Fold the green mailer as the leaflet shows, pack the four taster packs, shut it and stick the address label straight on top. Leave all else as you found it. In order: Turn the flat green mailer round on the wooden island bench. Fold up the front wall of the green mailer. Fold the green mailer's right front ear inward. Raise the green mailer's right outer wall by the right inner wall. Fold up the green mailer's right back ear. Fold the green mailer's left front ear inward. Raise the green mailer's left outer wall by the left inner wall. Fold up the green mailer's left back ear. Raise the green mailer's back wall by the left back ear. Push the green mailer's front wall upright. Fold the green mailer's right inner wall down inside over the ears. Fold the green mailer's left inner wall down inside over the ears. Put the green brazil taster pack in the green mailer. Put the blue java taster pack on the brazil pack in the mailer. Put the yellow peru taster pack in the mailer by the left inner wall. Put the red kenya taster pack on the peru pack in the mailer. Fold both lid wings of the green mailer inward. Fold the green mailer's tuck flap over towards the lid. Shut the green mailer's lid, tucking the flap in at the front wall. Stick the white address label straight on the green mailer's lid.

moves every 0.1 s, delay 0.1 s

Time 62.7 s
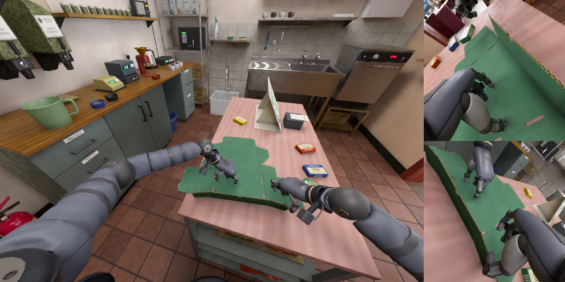C540 R563627317496599510459489590029t516517607i516577607m506543574r490541566l479539560e627596232 L516646349500600501401500517044t512493623i515411624m506456574r490460566l479461560e425591317

hold
hold
hold
R501512498500501500500
R502524496
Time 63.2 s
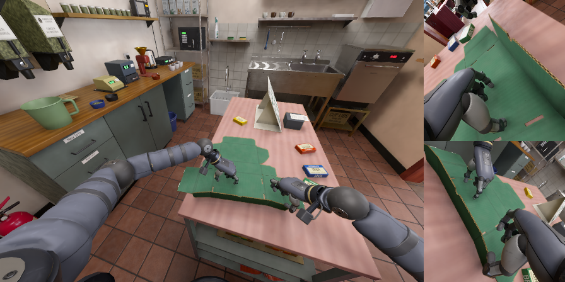C540 R563627317496599510459489590029t516517607i516577607m506543574r490541566l479539560e627596232 L516646349500600501401500517044t512493623i515411624m506456574r490460566l479461560e425591317

R503531501499501500500
R504530511500500500500
R504521521500497500500
R505511527500492500500
R502502527500487500500
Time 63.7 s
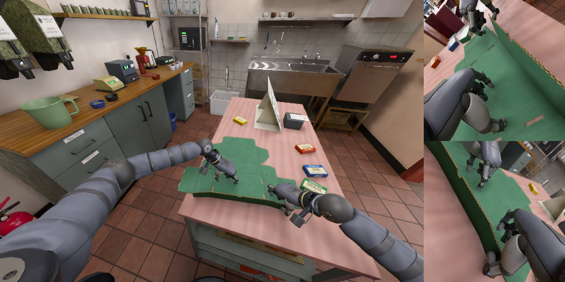C540 R565640322496599510457489589029t516517607i516577607m506543574r490541566l479539560e625600230 L516646349500600501401499517044t512493623i515411624m506456574r490460566l479461560e425591317

R497499523500483500500 Li500502501
R492498520500481500500
R488498518500481500500 Lt501500500
R484499516500481500500
R481499514500481500500
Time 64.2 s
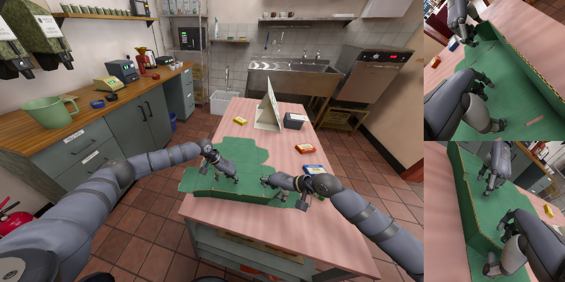C540 R561640332493599508430489571029t516516607i516577607m506543574r490541566l479539560e622599243 L516646349500600501401500517044t512493623i515411624m506456574r490460566l479461560e425591317

R479499510499481500500
R478500507499481500500
R477501503500481500500
R476502499500481500500
R475502494500482500500 Li500502501
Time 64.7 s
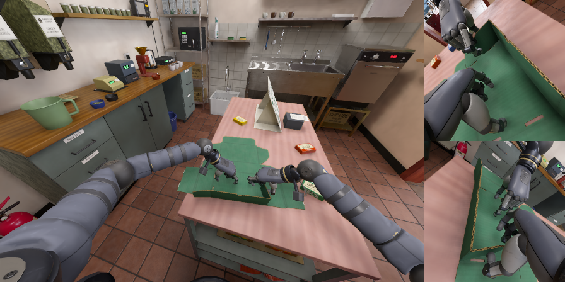C540 R549639335491599505410489542029t516516607i516577607m506543574r490541566l479539560e615601256 L516646349500600501401500517044t512493623i515411624m506456574r490460566l479461560e425591317

R474503490500483500500 Li501502501
R475504485499489501500t502503499
R480505482499495500500
R489504488t502502499 Lt501500501i500502500
hold
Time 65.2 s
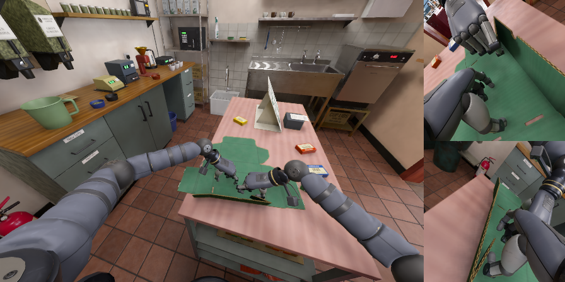C540 R538640327490599503403490521028t516517607i516577607m506544574r490541566l479539560e611603260 L516646349501600501401500517044t512492623i515411625m506456574r490460566l479461560e425591317

Rt501500500
hold
hold
R502500503t500499500
R507494508 Lt501501500
R514485513500501500500t500499500
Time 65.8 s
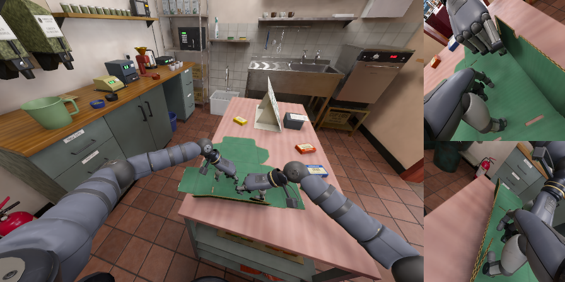C540 R538640327490599503403490522028t516517606i516577607m506544574r490541566l479539560e611603260 L516646349500600501401500517044t512492624i515411624m506456574r490460566l479461560e425591317

R518477514500506500500t500499500 Li500502500
R522473513499510500500
R529474511500509500500
R535480510500504500500
R542491509500495500500
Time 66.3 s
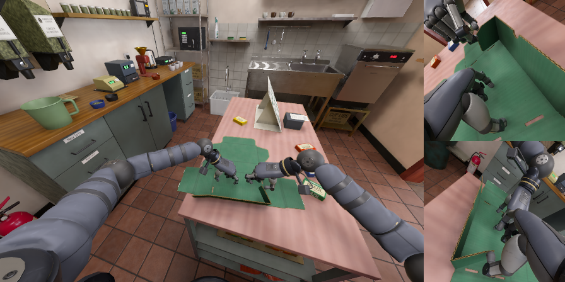C540 R548628332490599504406490532029t516517607i516577607m506544574r490541566l479539560e616597260 L516646349500600501401500517044t512493623i515411624m506456574r490460566l479461560e425591317

R546500508499489500500
R547506507499488500500 Li500502501
R547508506500490500500
R547512505500493500500e505492499
R547516503
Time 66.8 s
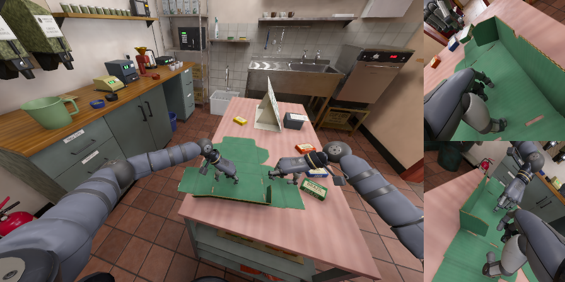C540 R572627336490599503402489518029t516517607i516577607m506544574r490541566l479539560e619593259 L516646349500600501401500517044t512493623i515411624m506456574r490460566l479461560e425591317

R544520503
R539523502
R526525502
R513525501
R505517501
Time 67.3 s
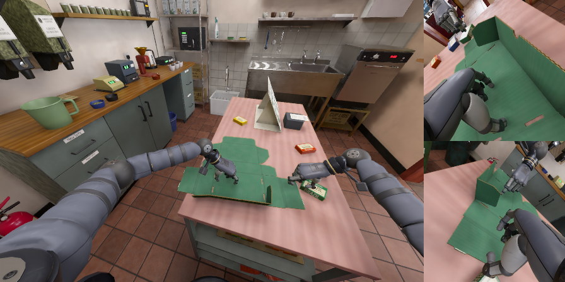C540 R593637336489599502402489515029t516517607i516577607m506544574r490541566l479539560e620592258 L516646349500600501401500517044t512493623i515411624m506456574r490460566l479461560e425591317

R501507502
Lt501501501
hold
hold
hold
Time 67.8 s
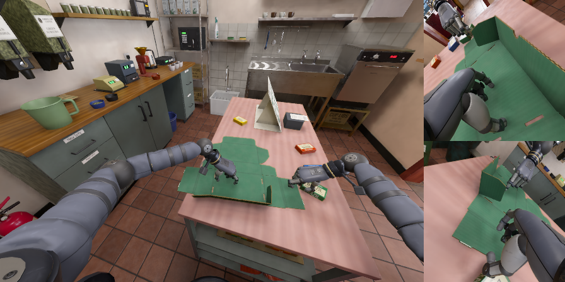C540 R595641336490599502402489515029t516517607i516577607m506544574r490541566l479539560e619593258 L516646349500600501401500517044t512493624i515411624m506456574r490460566l479461560e425591317

R504509494t500505500i501492500 Lt501502500
R506517488i501490500
R505523490i500495500
R502523496t500503500i500497500 Lt501503500
R497515501499499500500 Li500501500
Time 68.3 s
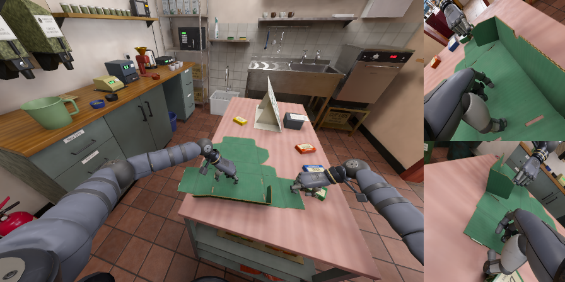C540 R596647333490599502402489515020t516521607i517569608m506544574r490541566l479539560e620595255 L516646349500600501401500517044t512493624i515411624m506456574r490460566l479461560e425591317

R493506503
R492503503t501503500
R492502502t501501499i501498499r500500499
R494497502t501507498i501492497m500500498r500500497l500500498
R496491502t501513496i502486494m500500497l501500497
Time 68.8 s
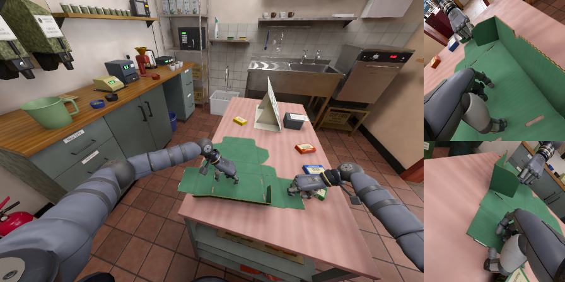C540 R594650332490599502402490514017t517524606i517568607m506543574r490541566l479539560e619597255 L516646349500600501401500517045t512493623i515411624m506456574r490460566l479461560e425591317

R496486503t502515495i502488495m500500497r500500497 Li500500501
R493484503t501502500i499508503m500500502r500500502l500500502
R489482504m500500502r500500502l500500502e504493500
R485481504t500500501m500500502e504493501 Lt501500500i500497500
R482482504i499503501m500500501r500500501l500500501
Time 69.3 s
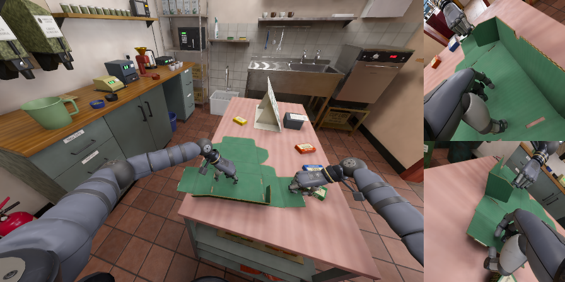C540 R592643333490599502402490514014t517525607i518565607m506543573r490540565l479539559e620594255 L516646349500600501401500517046t512495623i515413624m506456574r490460566l479461560e424591317

R480483505 Li499496500
R477486505t500503498
R475490505t500503498 Lt501499500
R475494506t500503499 Li500496500
R479497505 Lt502500501i500496501
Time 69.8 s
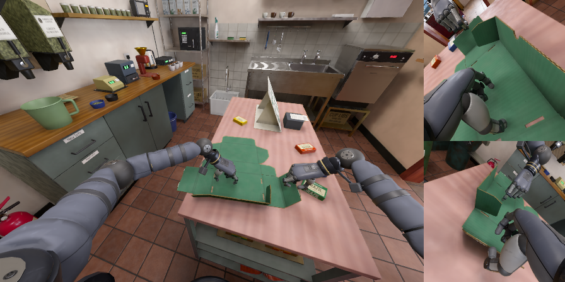C540 R583633334490599502402490514015t517526606i517568608m506543574r490540566l479539560e621592256 L516646349500600501401500517045t512494623i515412624m506456574r490460566l479461560e425591317

R496495503 Lt502500501
R515493500500500501500
R529498500501501505500t500499501 Li500496500
R534508499501500510500
R530516500501500514500 L499515500i500496499
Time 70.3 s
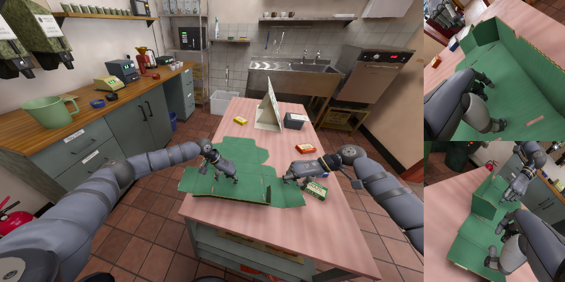C540 R585630334487599503402487515013t517528606i517568608m506543574r490540566l479539560e622592256 L516645349500600501401500517044t512493624i515411625m506456574r490460566l479461560e425591317

R522520502502500515500
R510528503501500510500
R501531505500500504500 L497514500t501500500i499494500
R490523508500500501500
R485511510e494502506
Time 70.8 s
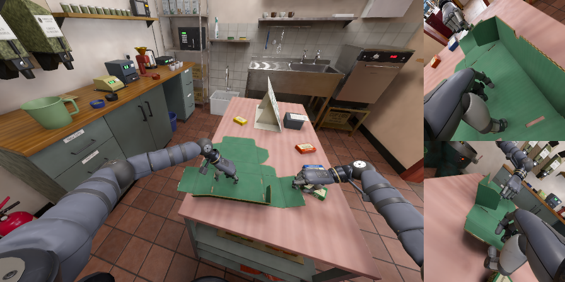C540 R593641334468595505406467514014t517527607i517568608m506543574r490540566l479539560e618597257 L516646349500600501401500517045t512494624i515412624m506456574r490460566l479461560e425591317

R489504508
hold
hold
hold
R497502502t500505500i500495500
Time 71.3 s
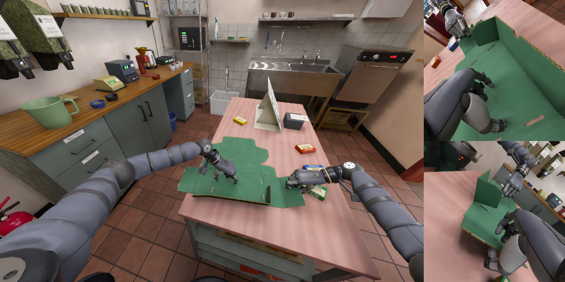C540 R589644337468595505406468514014t517527607i517568608m506543574r490540566l479539560e616598259 L516646349500600501401500517045t512493623i515411624m506456574r490460566l479461560e425591317

R495502503500500499500
R495500504499500498500i500495500 Li499494499
R496497503499500497500t500498500i501495500
R495494503499500496500i501495500
R494493503499500496500i501495500 L498514500i499494500
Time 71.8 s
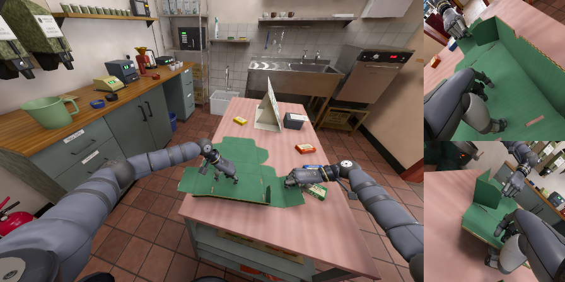C540 R587643337471596505405471514008t517529607i518561608m506543574r490540566l479539560e616598259 L516646349500600501401499517045t512493623i515411624m506456574r490460566l479461560e425591317

R493493503499500495500i500495500
R491493503499500494500i500495500
R489493504499500494500i501495500
R488494504499500495500t500503499i500498499
R488497504499500495500t501510496i502494495m500500498r500500498l500500498
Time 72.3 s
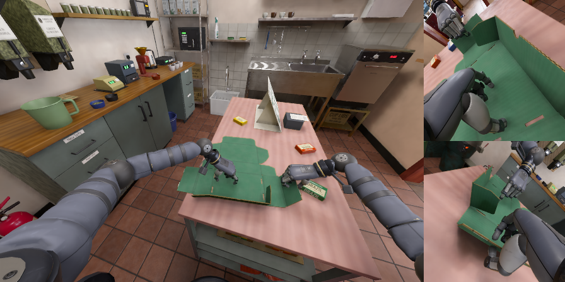C540 R582639338481598503403481514006t517527607i519553608m506543574r490540566l479539560e617596259 L516646349500600501401500517045t512493623i515411624m506456574r490460566l479461560e425591317

R488498504499500495500t502518492i503488490m500500497r500500497l501500497
R489499504499500495500t502521489i503484488m500500497
R489500504499500497500t502520488i502490493m500500497r500500497l501501497
R491501503m500500497 Li499493500
Rt502520486m500500497r500500497l500500498
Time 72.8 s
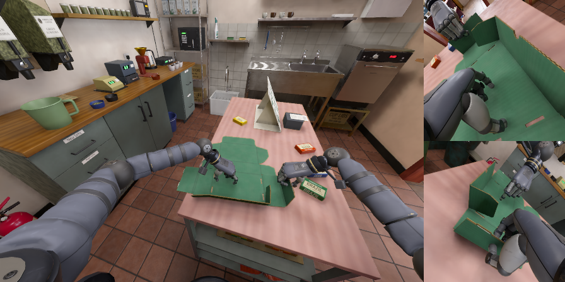C540 R578637339491600502401490514000t518532608i520546604m507544570r490542565l479540556e617594261 L515646349500600501401500517045t512494623i515412624m506456574r490460566l479461560e424591317

R494502503500501501500i502490491m500500497l500500498 Li499492500
Rm500500497r500500497l500500498 Lt501499501
Rm500500497l500501498
R494501503m500500497r500500497l500501498
R494494504499501497500m500500497 Li499492499
R493485505498501492500m500500497r500500497l500501498
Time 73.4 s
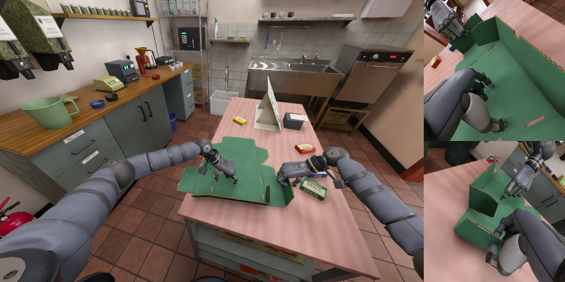C540 R578637339492600502401491515000t518533608i520547604m506546567r490544564l479541553e617594261 L515646349500600501401500517045t512494624i515411624m506456574r490460566l479461560e424591317

R490481505498500491500 Lt501500500
R487481505498500492500 Li500497500
R484483506499501494500m500500498r500500497 Li500499500
R482484506499501496500 Lt501500500i500500501
R480487506499500497500 Li501501500
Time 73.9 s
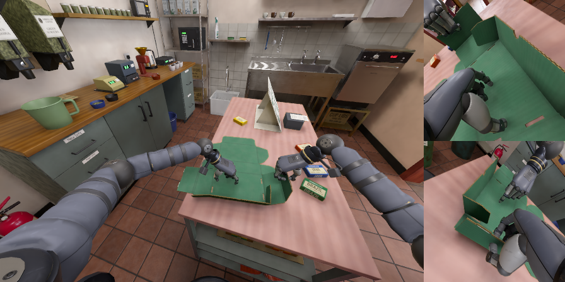C540 R574628339507600499401507515000t518534607i520548603m506546565r490545562l479541551e617589266 L516646349499600501401499517048t512494624i514405624m506456574r490460566l479461560e425591317

R478490507499500496500e494493512 Li501502500
R477493507499501496500 Li501503500
R476495507499501496500 Li501504501
R477498507499501496500 Lt501499500i501505501
R477500507499501496500 Lt501498500i501506501
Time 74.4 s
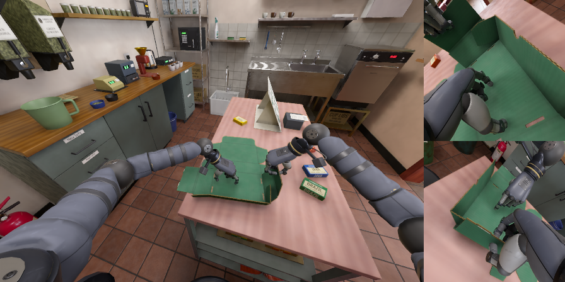C540 R563621341515599498402516514000t518534607i520548603m506546565r490546561l479541551e612585273 L516646349499600501401499517049t512495623i514406623m506456574r490460566l479461560e425591317

R478502507499501496500
R480503507499501497500 Li501508501
R488502505500501498500 Lt501497500
Lt501497501i501509501
Li501510501
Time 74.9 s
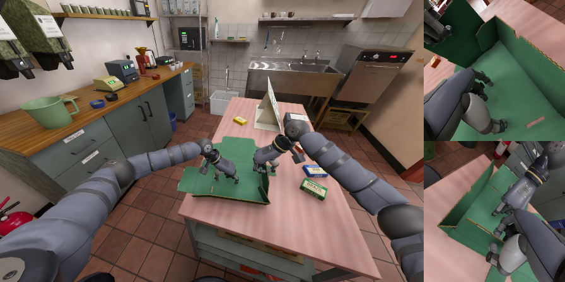C540 R554621342523597497404523514000t518534607i520548603m506546565r490546561l479541551e607584279 L516646349499600501401499517049t512495623i515406624m506456574r490460566l479461560e425591317

Lt501496501i501511501
Li502511501
Li502511501
R501501503500501502500t502515491i502491493r500500499 Lt502494500i502512501
R510501502500501505500t500505497i500497498 Li502513501
R521501500501501508500t500499500i500501500m500500499r500499500
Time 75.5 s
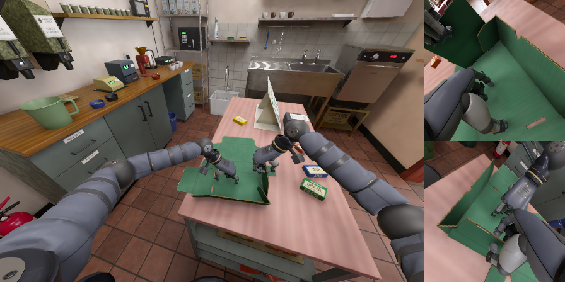C540 R553620342522597497404523514000t518534607i520548604m506546565r490546561l479541551e607585279 L516646349499600501401499517049t513496624i515407624m506456574r490460566l479461560e425591317

R529502499501500509500t500498500i500502501m500499500r500499500 Lt501494500i501514500
R531505498501500510500t500496500i499503500m500500501 Lt501494500
R531509498501501509500t500496499i499504500m500500501 Li501514500
R530510501501501508500t499490500i498516502m500499504r500499501l500500503 Lt502493501
R525497513501500507500t497485500i497524503m500499505r500497504l500499503 Li501512501
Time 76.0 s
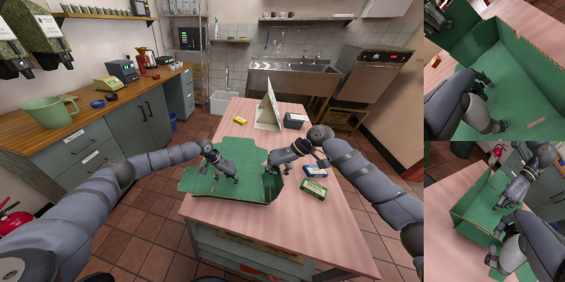C540 R566622341507600499401507515004t518529607i520551604m506546565r490545561l479541551e614587270 L516646349500600501401500517047t513495623i515411624m506456574r490460566l479461560e425591317

R520485528500500505500t497486503i497521503m500499505r500498503l500498506 Lt502492501
R515486542500500505500t498492501m500499505r500499501l500499503 Lt502491500
R510498549501500506500t500499499r500499501l500500503
R506510544501500505500t501503497i499502500l500500502
R505517535501500504500m500499501
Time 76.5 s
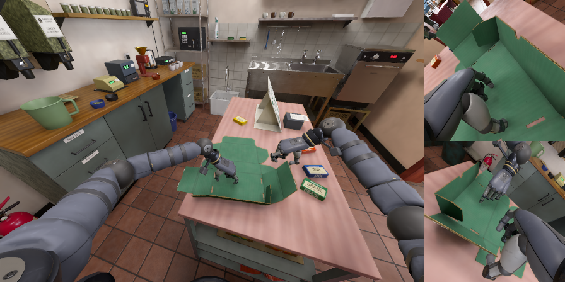C540 R576618356495600501401495515031t515514609i517576607m506544573r490543564l478540557e608583279 L516646349500600501401500517046t513495624i515411624m506456574r490460566l479461560e425591317

R504523527501500503500r500499501l500500501
R503534517m500500501l501500501 Li501511500
R501541509500500500500 Lt502491500
R501535504r500499501
R500524503l500499501e470487517
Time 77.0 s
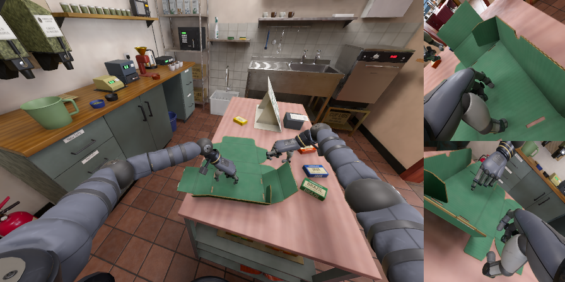C540 R578632367489599501402489515028t516517607i516577607m506544574r490541566l479540559e591578292 L516646349500600501401500517046t513494623i515412624m506456574r490460566l479461560e425591317

R500514501e473485516
R498507500e486491509 Li501509500
hold
Li501508501
hold
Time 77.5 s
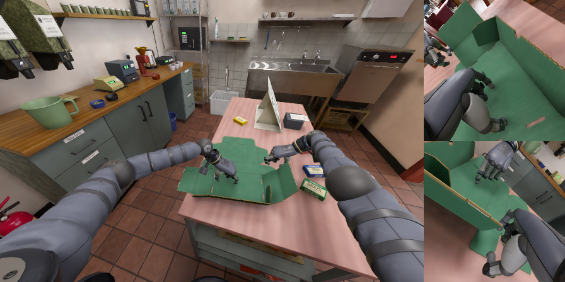C540 R577639368490599502402489515028t516517607i516577607m506544574r490540566l478539560e581574297 L516646349500600501401500517043t513492623i515413624m506456574r490460566l479461560e425591317

Li501507501
hold
R502502501 L497515499
L497515498i500506500 B501500501
R500501502
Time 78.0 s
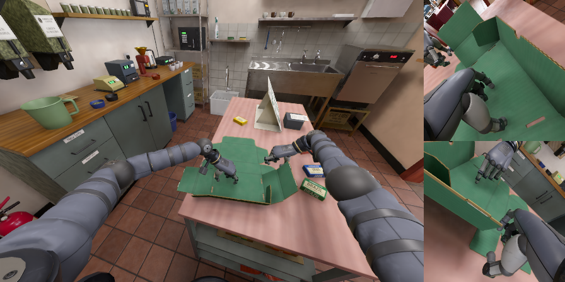C540 R578639368490599502402490515028t516517607i516577607m506544574r490540566l478539560e581573297 L516646349500600501401500517043t513492623i515412624m506456574r490460566l479461560e425591317

hold
hold
R501502501 Li501505501
L497514500
R501502501 L497514500499500502500
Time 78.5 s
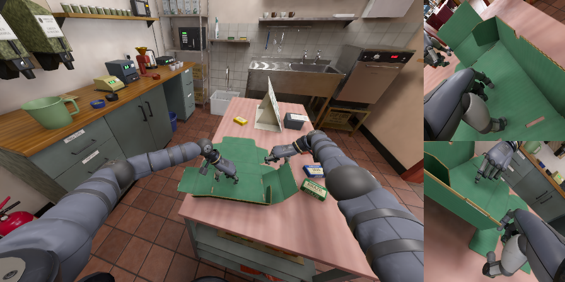C540 R578639368490599502402490515028t516517607i516577607m506544574r490540566l478539560e581573297 L516646349500600501401500517042t513491623i515412624m506456574r490460566l479461560e425591317

hold
Li500505501
hold
Lt501495500i500504500
hold
L502501500500500500500t501496500 B501500501
R498502503e507507496 L503501497500501500500t501496501 B504500505
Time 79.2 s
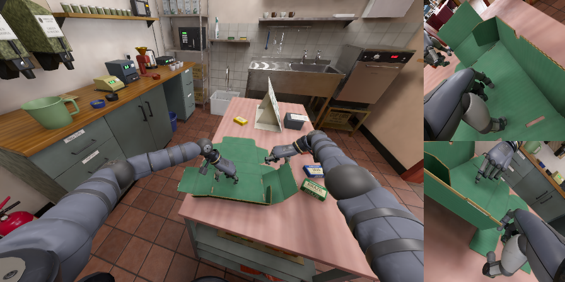C540 R578639367490599502402490515028t516517607i516577607m506544574r490540566l478539560e581573298 L516646349500600501401500517042t513491623i515412624m506456574r490460566l479461560e425591317

R493501504500499500500e505506497 L504502494t501499501i500501501 B507500511
R489500503500498500500e491496503 L503502490500501500500t498505501i500497500 B509500516
R486498498500497500500e523522483 L502502489t498508500i500496499 B511500518
R488498495 L502502490500502500500t498510499i500497499 B511500517
R496504498e495498502 L507502491t499509499 B509500514
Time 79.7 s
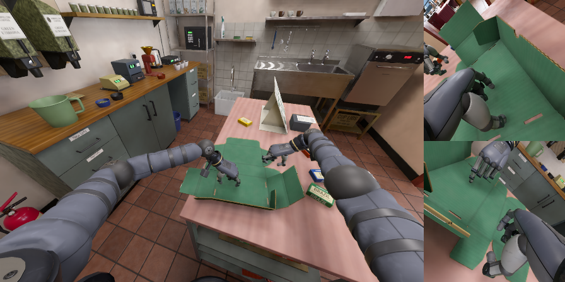C540 R575637369490599502401490513028t516517607i516577607m506544574r490540566l478539560e583575296 L518645344501600501402500519039t513488624i515412624m506456574r490460566l479461560e425591316

R504503499e497498501 L510502492499502500500t499507499 B505500508
R507499500500502500500e478479514 L507501496499502500500t500505499
R513502498500503500500e494491505 L507501497500502500500
R510499498e491488506 L508501498t502501500
R508503497500501500500e491491505 L506501499500501500500t503498501
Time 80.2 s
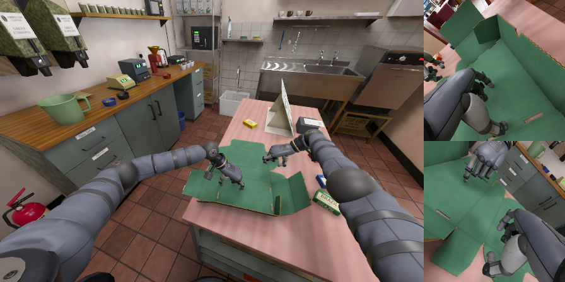C540 R576638368490599502402490514028t516517607i516577607m506544574r490540566l478539560e583575296 L522646341500600500403500522050t512498622i515411624m506456574r490460566l479461560e428592316

hold
Lt500497500
L499501500
Lt499498500
hold
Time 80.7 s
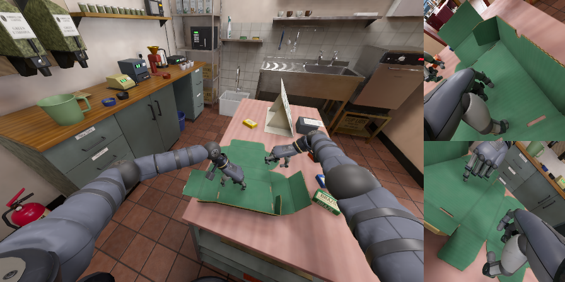C540 R578639367490599502402490515028t516517607i516577607m506544574r490540566l478539560e581573297 L524646341500600500403500523048t514496623i515411624m506456574r490460566l479461560e429592317

hold
L500500500
R500500500 Lt499499500
hold
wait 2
R503501499e521520487 L500501500
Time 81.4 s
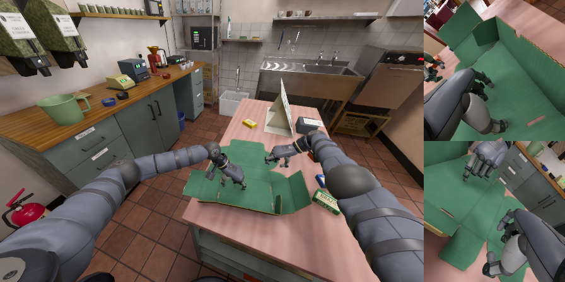C540 R578639367490599502402490515028t516517607i516577607m506544574r490540566l478539560e581573297 L523646341500600500403500523047t513495623i515411624m506456574r490460566l479461560e429592316

R505502494500501500500e538536474 L500502500
R509501490e533532474 L500503500
R506501490500501501500 L500504500t498500499
R504501492 L499505500
R504502492500502500500 L499506500
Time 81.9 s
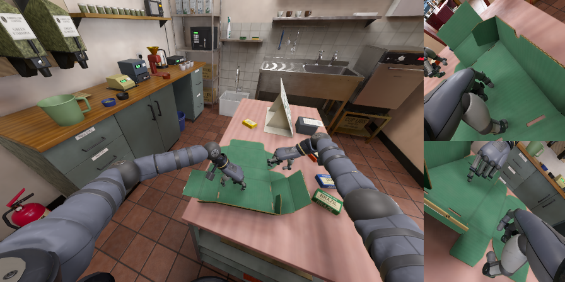C540 R580640364490599502402489517028t516517607i516577607m506544574r490540566l478539560e593585288 L523646341500600501403500523047t513496623i515411624m506456574r490460566l479461560e429592317

R510508486500502500500 L499509500t498500500
R517515478500503500500 L500512500
R514521482 L499513500t498500501i500501501
R505526493
R497521502 L498513501
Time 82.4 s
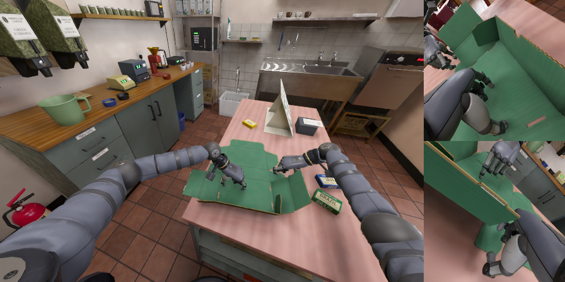C540 R586646356490599503403490520028t516517607i516577607m506544574r490540566l478539560e602594278 L524646342501600501403500523048t513497623i515412624m506456574r490460566l479461560e429592318

R494510504 Lt498498500
R494502504 Li500499500
R494501503 Li500499500
R495497503
R496492503 Lt498498500i500498500
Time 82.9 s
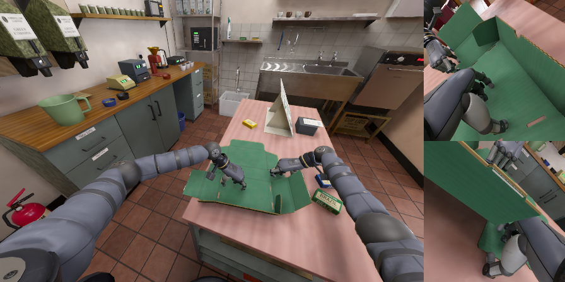C540 R584650357490600503403490520030t516516607i516577607m506544574r490540566l478539560e600595279 L524646342501600501403500523047t513496623i515412624m506456574r490460566l479461560e429592317

R495488503
R494487503
R492485503t499502499
R489483504 Li500497500
R484482505t499503499
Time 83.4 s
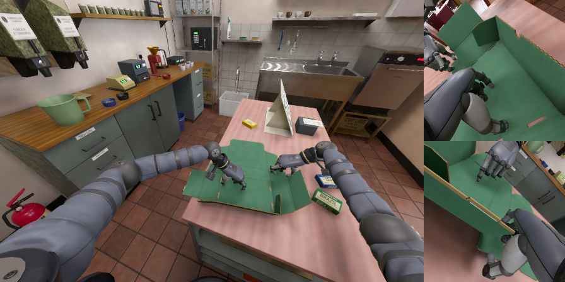C540 R582642357491600503403490520031t516515607i516577607m506544574r490540566l478539560e601594278 L524646342500600501403500523048t514496623i515412624m506456574r490460566l479461560e429592317

R481483506
R478486507499500501500t500504498
R475489508e496497504
R473494508 Li500497500
R474500507 Lt498498501
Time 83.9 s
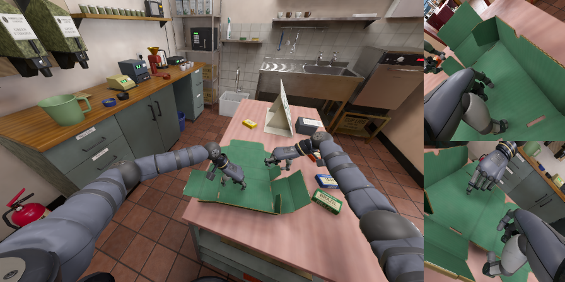C540 R573632359491600503403490521027t516518606i516577607m506544574r490540566l478539560e601593279 L524646342500600501403500523047t513496623i515411624m506456574r490460566l479461560e430592318

R473504508t499500500 Li500497500
R472508508t499499500
R472514509t499498501
R473518508t500496501
R477523507t500496501
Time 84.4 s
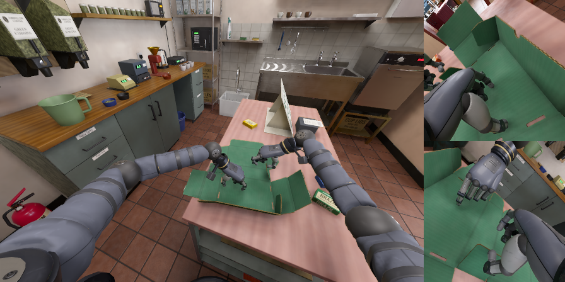C540 R558634362490600502403490520027t515519606i516577607m506544575r490540566l478539560e596594282 L524646342500600501403500523047t513495624i515411624m506456574r490460566l479461560e430592318

R480525507t500497501
R485527505 Lt498498500
R490527504
R496521503
R499510502
